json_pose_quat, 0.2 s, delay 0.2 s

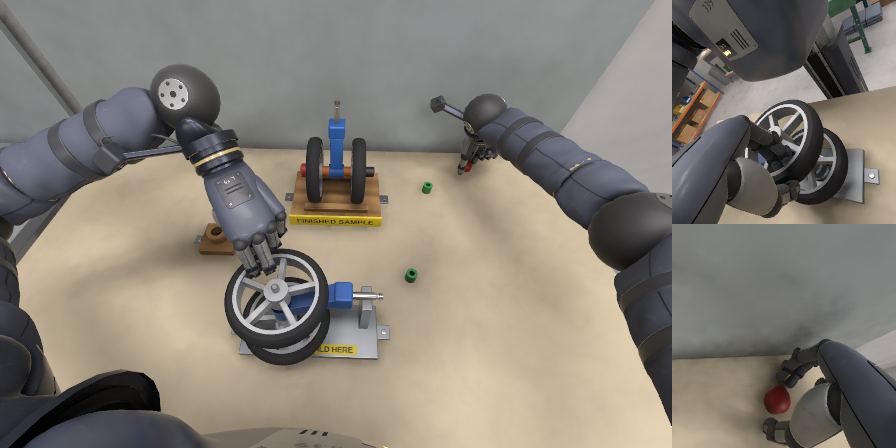R 762 -186 16, 0 0 -100, 87 -49 0, 42, tips 15 18 125, 23 75 125, 7 75 125, -10 40 66, -22 39 59. L 310 174 156, -6 -8 -99, 69 72 -10, 11, tips 16 -33 124, 24 -60 125, 6 -59 125, -10 -43 56, -22 -41 51. Base. Camera 123 16 528, 59 13 -80, 21 -98 0
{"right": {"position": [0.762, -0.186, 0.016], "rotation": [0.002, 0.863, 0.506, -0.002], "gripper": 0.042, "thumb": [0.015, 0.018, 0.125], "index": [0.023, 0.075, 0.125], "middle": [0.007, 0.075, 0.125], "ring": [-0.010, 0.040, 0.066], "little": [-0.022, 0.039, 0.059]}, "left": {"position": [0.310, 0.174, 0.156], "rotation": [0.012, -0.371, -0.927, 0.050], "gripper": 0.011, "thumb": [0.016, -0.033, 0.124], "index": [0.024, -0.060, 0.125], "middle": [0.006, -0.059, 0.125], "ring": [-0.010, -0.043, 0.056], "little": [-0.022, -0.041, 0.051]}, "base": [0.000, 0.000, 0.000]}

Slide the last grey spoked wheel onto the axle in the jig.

{"right": {"position": [0.762, -0.187, 0.016], "gripper": 0.032, "thumb": [0.015, 0.024, 0.125], "index": [0.023, 0.071, 0.125], "middle": [0.006, 0.071, 0.125], "little": [-0.021, 0.039, 0.059]}, "left": {"rotation": [0.012, -0.371, -0.927, 0.051], "gripper": 0.010, "thumb": [0.015, -0.032, 0.124], "index": [0.024, -0.061, 0.125], "middle": [0.006, -0.060, 0.125], "little": [-0.021, -0.041, 0.052]}}
